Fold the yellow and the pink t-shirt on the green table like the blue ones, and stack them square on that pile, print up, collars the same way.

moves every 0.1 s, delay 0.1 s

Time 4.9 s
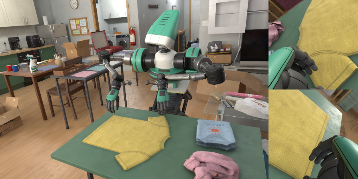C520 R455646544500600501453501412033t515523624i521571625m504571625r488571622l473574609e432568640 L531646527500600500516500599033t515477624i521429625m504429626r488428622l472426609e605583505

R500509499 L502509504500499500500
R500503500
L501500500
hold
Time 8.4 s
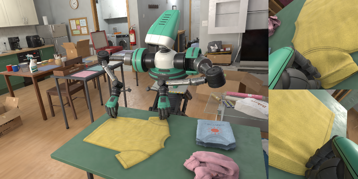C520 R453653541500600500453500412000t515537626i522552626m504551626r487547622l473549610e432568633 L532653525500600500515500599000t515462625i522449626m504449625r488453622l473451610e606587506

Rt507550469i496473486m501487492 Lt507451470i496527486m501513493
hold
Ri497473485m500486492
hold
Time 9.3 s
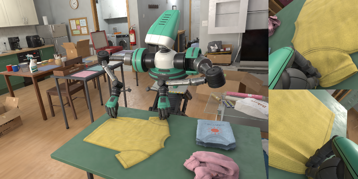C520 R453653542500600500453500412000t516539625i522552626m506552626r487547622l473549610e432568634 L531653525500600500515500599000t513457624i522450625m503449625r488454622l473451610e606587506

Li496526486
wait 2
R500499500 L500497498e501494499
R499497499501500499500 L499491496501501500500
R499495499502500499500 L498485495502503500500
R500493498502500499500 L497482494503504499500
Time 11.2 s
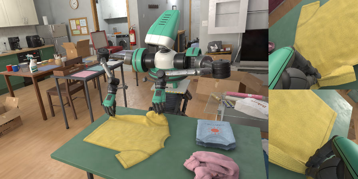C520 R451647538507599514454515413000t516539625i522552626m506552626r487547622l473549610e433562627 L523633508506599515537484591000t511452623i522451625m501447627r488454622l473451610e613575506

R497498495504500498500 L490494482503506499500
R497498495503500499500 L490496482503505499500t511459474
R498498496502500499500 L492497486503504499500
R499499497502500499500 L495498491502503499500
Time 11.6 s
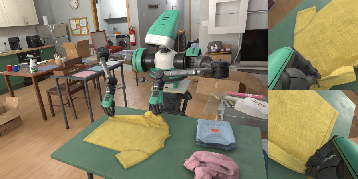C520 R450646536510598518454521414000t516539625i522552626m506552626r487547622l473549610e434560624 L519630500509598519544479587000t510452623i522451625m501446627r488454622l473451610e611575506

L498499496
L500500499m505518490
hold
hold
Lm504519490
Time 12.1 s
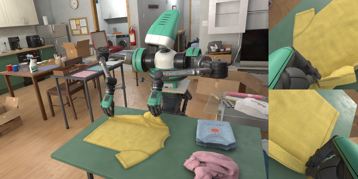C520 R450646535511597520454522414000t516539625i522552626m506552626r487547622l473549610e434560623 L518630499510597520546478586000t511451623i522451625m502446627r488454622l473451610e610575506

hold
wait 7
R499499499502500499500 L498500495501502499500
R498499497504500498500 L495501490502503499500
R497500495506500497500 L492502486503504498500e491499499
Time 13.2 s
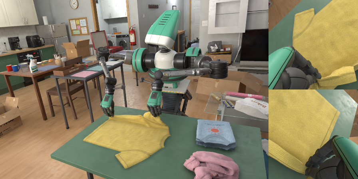C520 R450646535512597523454525415000t516539625i522552626m506552626r487547622l473549610e434560621 L517630497512597521548476585000t511451623i522451625m502446628r488454622l473451610e609575506

R497500495507500497500 L491504484503505498500e488499499
R497499494507500497500 L491504483503505498500
R497498494507500496500 L491505483503505498500
R497500494507500496500 L491506484504505498500
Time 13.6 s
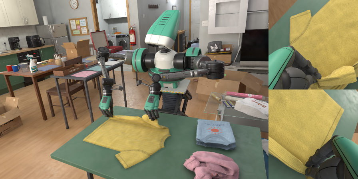C520 R449646533517593532456537418000t516539625i522552626m506552626r487547622l473549610e436559615 L513632490517595525553470580000t511451623i522451625m502445628r488454622l473451610e603576505

R497500494507500496500 L491507484504505498500
R497501494507500496500 L491507484503505498500
R497501494508500496500 L492508484503504497500
R496501493508500496500 L492509485503504497500
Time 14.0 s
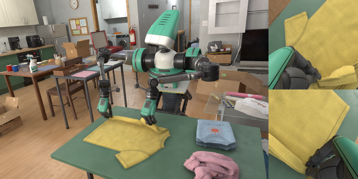C520 R447646531523588543459548423000t516540625i522552626m506552626r487547622l473549610e437560608 L509635483522593529557463574000t510450623i522451625m502445628r488454622l473451610e596578505

R496502493508500496500 L492510485503504497500
R496503494508500496500 L492512486504504497500
R497503493508500496500 L493513487504504497500
R497503494507500496500 L493513488503505498500
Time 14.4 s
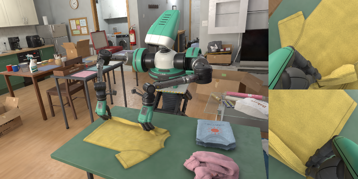C520 R446647528528580553462560429000t516540625i522553626m506552626r487547622l473549610e440563600 L506640477529590533559456568000t510450622i522451625m502445628r488454622l473451610e587581507

R498504495507500496500 L494513488502505498500
R498504495507500497500 L494515489502504497500
R498504495506500497500 L494515490502504497500
R498503497504500498500 L496512492502504498500
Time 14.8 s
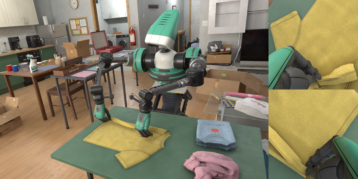C520 R445649526532573560465568436000t516540625i522553626m506552626r487547622l473549610e443567592 L503646472534587535562451562000t510450622i522451625m502445628r488454622l473451610e576585510

R499502499503500499500 L498507495i496526486
L499503498500501500500
R501500500
hold
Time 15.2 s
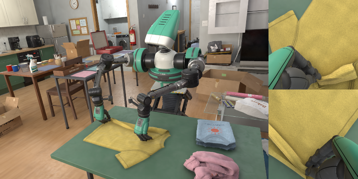C520 R445649526533571562466571438000t516540625i522553626m506552626r487547622l473549610e444568591 L503648471536587535563450560000t510450622i522451625m502445628r488454622l473451610e573586512

hold
R499500500500500499500t506547470i496472485m499486492 Lt511462475i496525486r500499500
Rt504535481i497481491m499493495r500504500l499504500 Lt509474485i497516492m503513493r499495500l499496500
R500499501500500500500t501510494i499499497m498505498r500511500l498514501 Lt506500498i499499499m502499497r499487500l499490501
Rt499490499i499513500m499514500r500515500l499514500 Lt504521502i500486501m502491497r500484500l499483501
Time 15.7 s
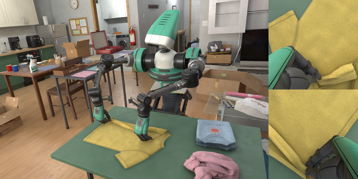C520 R445649526534571562467571438000t516541625i523553626m505551625r488549622l472551610e444568591 L503649471536587535563450560000t511450622i522451625m502444628r487451622l472449610e573586512

Rt498486500i498516500m499515501r500511500l500515500 Lt505524502i498483500m502490497r501489500l500485500
Rt499482501i498512499m500512501r500510500l501507499 Lt507528504i498480500m502493498r501491500l501490499
Rt500492501i499504499m500504500l501505499 Lt503513501i499491500m501497500
Ri500499499 Lt500502500i500498500
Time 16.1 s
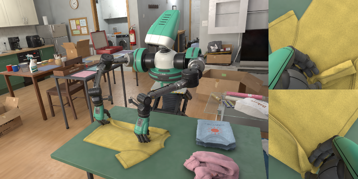C520 R445649526533571562466571438025t515527624i521568625m504567625r487564622l472567609e444568591 L503648471536587535563450560026t516474624i520433625m504433625r488436622l472433610e573586512

Rt500501500i501498500m500499500 Lt499497500i501502500
Rm500499500
Rt500501500
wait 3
R500500499
R500500498496500502500 L499500498498500502500
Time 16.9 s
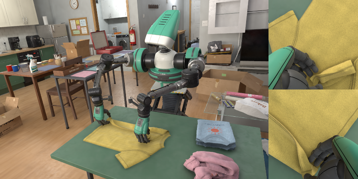C520 R445649526533571562466571438023t515528624i521566625m504566625r487567622l473569609e444568590 L503648471536587535563450560024t515473624i521434625m505434625r488434622l473432610e573586512

R500500497493500504500e494497511 L498501496496500504500
R498499496489500506500 L496501494494500506500
R497500495487500507500 L495501493493500508500
R497500494486500507500 L495501492492500508500e515498494
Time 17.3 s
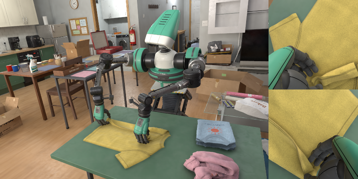C520 R444650524528580553462560430023t515528624i521566625m504566625r487567622l473569609e441566596 L501649468530591529566458563024t515473624i521434625m505434625r488434622l473432610e577586510

R498500492486500507500 L495501492492500508500
R497500491487500507500 L494501491493500507500
R496500491488500506500 L493500491494500507500
R495499491488500506500 L492500490494500506500
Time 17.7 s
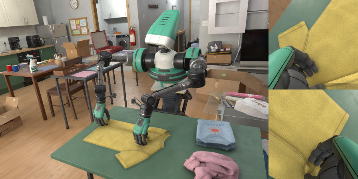C520 R442650520519591537457541420023t515528624i521566625m504566625r487567622l473569609e439564601 L498650464520596519570473566024t515473624i521434625m505434625r488434622l473432610e582586508

R494500491489500506500 L493501490494500506500
R494500490489500506500 L493500491494500506500
R495500491489501506500 L493499491494500506500
R496499492490501505500 L494499492495500505500
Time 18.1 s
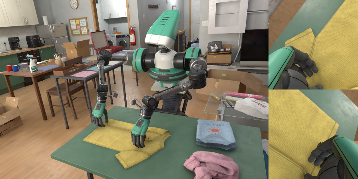C520 R439651515511597521454524414023t515528624i521566625m504566625r487567622l473569609e438562604 L495650460511599510572485568024t515473624i521434625m505434625r488434622l473432610e583587508

R496498492491500504500 L495499493496500505500
R496497493493500503500 L496497492496500504500
R497494494495500503500 L496495493497500503500
R497491494496500503500 L497491493498500502500
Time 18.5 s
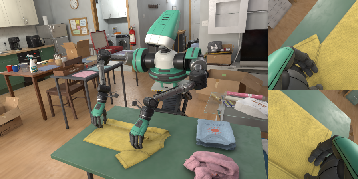C520 R438650511505599509453511412023t515528624i521566625m504566625r487567622l473569609e438562605 L492649456505600505572493569024t515473624i521434625m505434625r488434622l473432610e583588508

R497489494496500502500 L497489494498500502500
R497487494495500502500 L497487494498500502500
R497486495495500502500 L497487495498500502500
R498488497497500502500 L498489496498500502500
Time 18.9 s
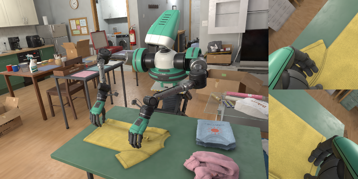C520 R436645508501600503453503412023t515528624i521566625m504566625r487567622l473569609e438560606 L491645453502600502572497569024t515473624i521434625m505434625r488434622l473432610e583587508

R499492498498500501500 L500492497
R500496499
L500499500
hold
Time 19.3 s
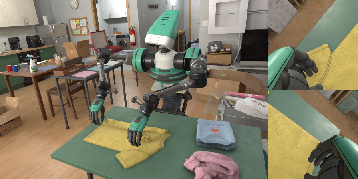C520 R436642507500600500453500412023t515528624i521566625m504566625r487567622l473569609e438560607 L490642452500600501572499569024t515473624i521434625m505434625r488434622l473432610e583586508

hold
L505498507
L509497513501502499500e515493496
L514497519502503498500
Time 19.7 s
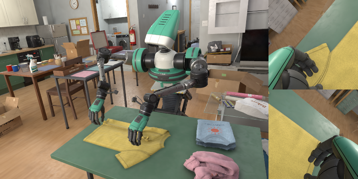C520 R435642507500600500453500412023t515528624i521566625m504566625r487567622l473569609e438559607 L492642455501600501573499568024t515473624i521434625m505434625r488434622l473432610e586585507

L516497523503504497500
L517498525503505496500
L516498525503505496500
L516499525503504496500
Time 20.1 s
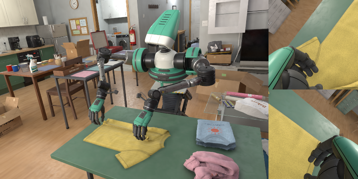C520 R436642507500600500453500412023t515528624i521566625m504566625r487567622l473569609e438559607 L499641465506600504577493563024t515473624i521434625m505434625r488434622l473432610e596583506

L517500524504504496500
R500499500 L517502524504504496500e516496499
L516505524504504496500e515496500
L515507524504503496500
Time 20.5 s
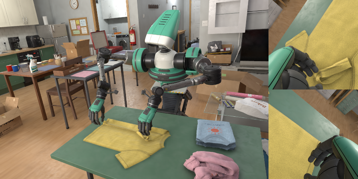C520 R435642507500600500453500412023t515528624i521566625m504566625r487567622l473569609e438560607 L507642476512599508580486558024t515473624i521434625m505434625r488434622l473432610e603582505

L515509523503503496500
L512509518502503497500
L508506512502502498500
L504503506
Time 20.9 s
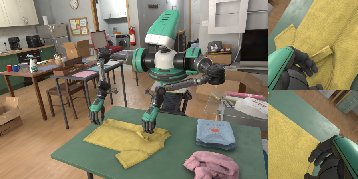C520 R435642507500600500453500412023t515528624i521566625m504566625r487567622l473569609e438559607 L512646483516598511581480555024t515473624i521434625m505434625r488434622l473432610e607583506

L501501502501500499500
hold
L500499500
hold
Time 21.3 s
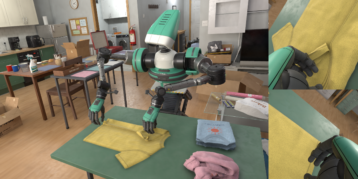C520 R435642507500600500453500412023t515528624i521566625m504566625r487567622l473569609e438559607 L512646484517598512581479554024t515473624i521434625m505434625r488434622l473432610e607583506

hold
L499504501
L497508502
L496510503
L495510502
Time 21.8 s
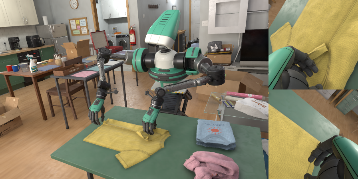C520 R435642507500600500453500412023t515528624i521566625m504566625r487567622l473569609e438559607 L511649485517598512581479554024t515473624i521434625m505434625r488434622l473432610e606584506

L494508500
L492504497
L490502493
L489501491
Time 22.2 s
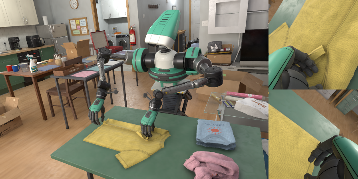C520 R435642507500600500453500412023t515528624i521566625m504566625r487567622l473569609e438559607 L508651483517598512581479554024t515473624i521434625m505434625r488434622l473432610e602585506

L488500491
L489500492
L489500492e486498500
L489500492
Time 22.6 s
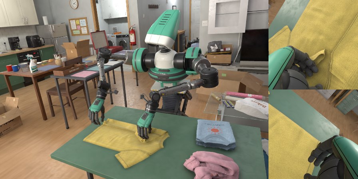C520 R436642507500600500453500412023t515528624i521566625m504566625r487567622l473569609e438559607 L503651480517598512581479554023t515473624i521434625m505434625r488434622l473432610e596586506

L489500492m499500500
L488500492
L488500492i500500501
L489500491
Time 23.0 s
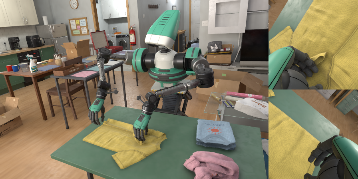C520 R435642507500600500453500412023t515528624i521566625m504566625r487567622l473569609e438560607 L498651476517598512581479554023t515473624i521434625m504434625r488434622l473432610e590586507

L489500491
L489500492
L490500492
L490500492
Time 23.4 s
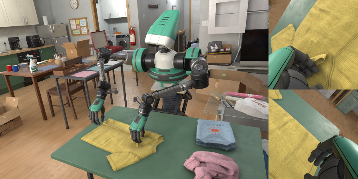C520 R435642507500600500453500412023t515528624i521566625m504566625r487567622l473569609e438560607 L493651472517598512581479554023t515473624i521435626m504434625r488434622l473432610e584587508

L491500492m501499501
L492500492i500498500
L493498492499500501500
L492496492498500502500
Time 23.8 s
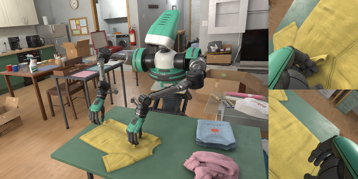C520 R435642507500600500453500412023t515528624i521566625m504566625r487567622l473569609e438560607 L490651469517598512581479554023t515473624i521435625m505434626r488434622l473432610e578588510

L493493492498500502500
L493490493498500502500m499500500
L494488493498500503500i500501500
L494488493498500503500
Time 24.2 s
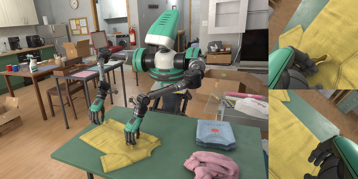C520 R435642507500600500453500412023t515528624i521566625m504566625r487567622l473569609e438560607 L486648466514599509582484555024t515473624i521434626m504434626r488434622l473432610e576587511

L496490494
L497493497499500501500
hold
hold
